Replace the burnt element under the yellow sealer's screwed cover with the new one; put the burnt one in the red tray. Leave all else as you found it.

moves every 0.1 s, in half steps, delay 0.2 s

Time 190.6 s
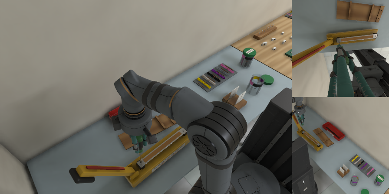C548 R488672347500600500512500599031e532588308

R498500499500412500500
R500500500500444500500
R500498500500472500500
hold
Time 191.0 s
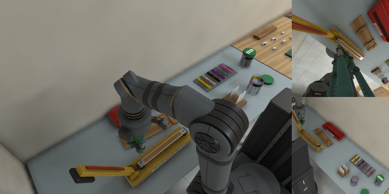C548 R488672346500600500442500582031e533588309

R500500500
R500500500500500500500
R500500500
hold
R500506500500504500500
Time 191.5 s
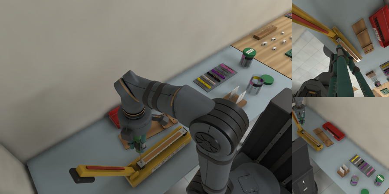C548 R488672346500600500436500577031e533588310

R500512500500514500500
R502508501500552500500
R502502501500592500500
R502502501500612500500
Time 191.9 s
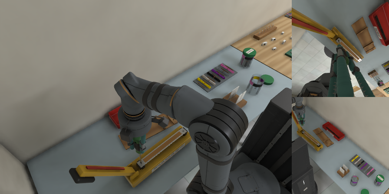C548 R488673346500600500444500583031e533588310

R502502501498614499500
R504502502498614499500
R504502502500614500500
R502502501501614498500
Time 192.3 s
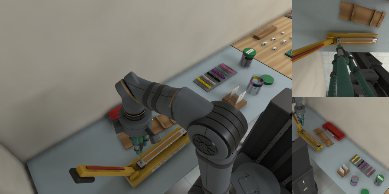C548 R488673346499600500522500597031e532588308

R502502501501616498500
R504502500500614500500
R504502500500614500500
R503502499501616498500
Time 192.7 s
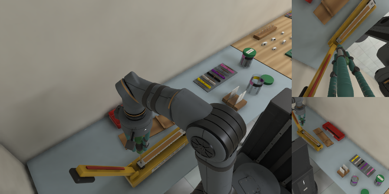C548 R489673346500600500589500546031e532589307

R501502498499616497500
R503502499501616498500
R504502497501614498500
R501502498501614498500
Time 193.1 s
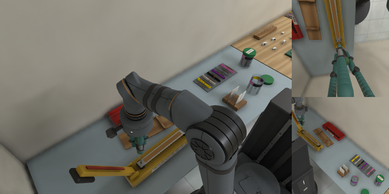C548 R489673346499600500592500462031e532589306

R501504498499614497500
R501504498499616497500
R501504498501616498500
R499504497499614497500
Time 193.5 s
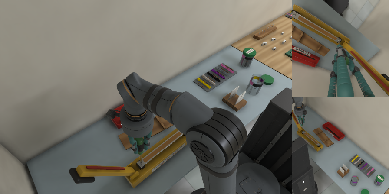C548 R489673346499600500531500405031e531590305

R498504499499614497500
R500504500499616497500
R500502500499604497500
R500496500499550497500
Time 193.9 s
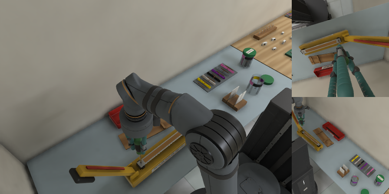C548 R489673345499600500448500415031e531590305

R502490501501486498500
R503490499501432498500
R503494499500398500500
R502498501500386500500
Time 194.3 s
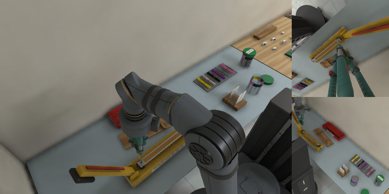C548 R489672346500600500432500427031e531591305

R501500503500382500500
R501500503500382500500
R502500501500382500500
R502500501500382500500
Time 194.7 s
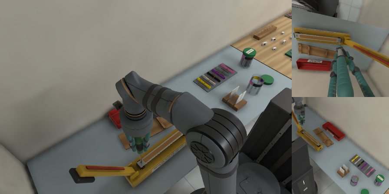C548 R489672346500600500511500401031e531590305

R501500503500380500500
R498500504500380500500
R498498504500382500500
R499498502498382499500
